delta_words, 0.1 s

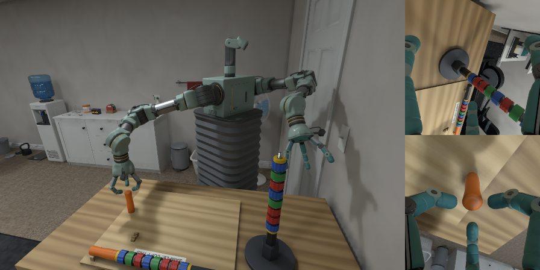R -357 541 769, -1 100 0, -98 -1 18, 46, tips 0 -31 133, 26 15 133, -27 15 133. L 369 374 657, 6 78 -63, 56 -55 -62, 142, tips 0 82 147, 71 -41 147, -71 -41 147. Base. Camera 671, -1 35 94, 100 4 0

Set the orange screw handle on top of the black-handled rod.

R down 34 near 1 tipaway 0 close 1t500500500i500500500m500500500 L right 0m500500500 B500500500
